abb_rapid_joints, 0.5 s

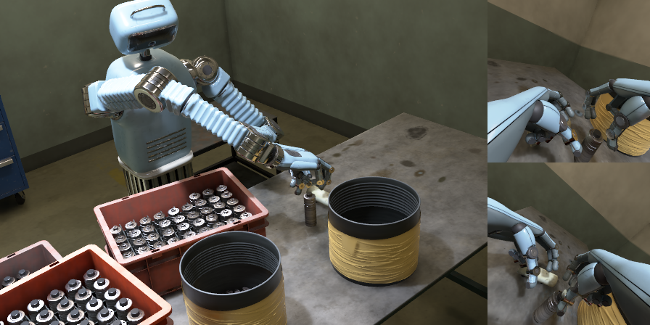R joints 121 20 -139 59 -144 -36 -89, 639 139 924, -1 1 -100, 28 96 1, 50, tips 16 56 128, 26 122 127, 7 122 127, -9 63 71, -21 61 63. L joints 29 33 -29 127 -18 -93 127, 585 174 904, 71 -46 -53, -50 -86 8, 58, tips 16 -52 128, 25 -126 127, 7 -126 127, -9 -63 72, -21 -61 62. Torso joints 318. Camera 1718 -819 1793, -72 50 -47, 61 79 -10
T_ROB_R: MoveAbsJ [121.3,20.5,-139.2,59.3,-144.0,-35.8,-88.8], vmax, fine, tool0;
T_ROB_R: g_MoveTo 49.7;
T_ROB_R: Set_thumb [16.5,55.6,127.8];
T_ROB_R: Set_index [25.7,121.7,127.2];
T_ROB_R: Set_middle [6.9,122.0,127.5];
T_ROB_R: Set_ring [-9.2,62.8,71.5];
T_ROB_R: Set_little [-20.7,60.9,62.6];
T_ROB_L: MoveAbsJ [29.4,33.2,-29.3,126.8,-17.8,-93.4,126.7], vmax, fine, tool0;
T_ROB_L: g_MoveTo 58.1;
T_ROB_L: Set_thumb [16.4,-51.7,127.8];
T_ROB_L: Set_index [25.4,-126.1,127.1];
T_ROB_L: Set_middle [6.8,-126.4,127.5];
T_ROB_L: Set_ring [-9.2,-62.7,72.0];
T_ROB_L: Set_little [-20.6,-60.6,62.5];
Set_torso [317.8];

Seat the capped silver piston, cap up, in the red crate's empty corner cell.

T_ROB_R: MoveAbsJ [118.1,19.7,-138.2,58.4,-143.9,-34.2,-91.1], vmax, fine, tool0;
T_ROB_R: g_MoveTo 50.0;
T_ROB_R: Set_thumb [16.4,55.9,127.8];
T_ROB_R: Set_index [25.7,121.4,127.1];
T_ROB_R: Set_middle [6.9,122.2,127.5];
T_ROB_R: Set_ring [-9.3,62.7,71.5];
T_ROB_R: Set_little [-20.1,61.0,62.5];
T_ROB_L: g_MoveTo 57.6;
T_ROB_L: Set_thumb [16.4,-51.4,127.5];
T_ROB_L: Set_index [25.4,-126.3,127.1];
T_ROB_L: Set_middle [6.7,-127.4,127.2];
T_ROB_L: Set_ring [-9.3,-62.9,71.8];
T_ROB_L: Set_little [-19.9,-60.4,62.6];
